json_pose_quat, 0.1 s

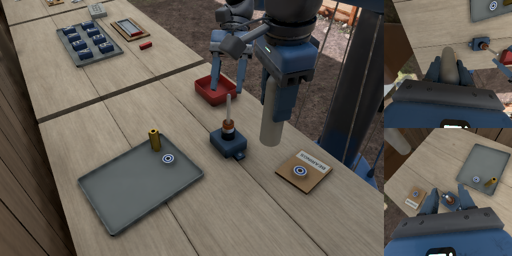R 545 -170 195, 64 30 -71, 43 -90 1, 47. L 637 -5 274, -1 -1 -100, -59 -81 1, 37. Base. Camera 1015 163 591, -53 -52 -67, -65 76 -7
{"right": {"position": [0.545, -0.170, 0.195], "rotation": [0.081, -0.902, -0.203, -0.373], "gripper": 0.047}, "left": {"position": [0.637, -0.005, 0.274], "rotation": [0.004, 0.951, -0.309, -0.003], "gripper": 0.037}, "base": [0.000, 0.000, 0.000]}

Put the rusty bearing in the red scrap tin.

{"right": {"position": [0.541, -0.165, 0.150], "rotation": [0.090, -0.899, -0.209, -0.374]}, "left": {"position": [0.637, -0.005, 0.276], "gripper": 0.028}}
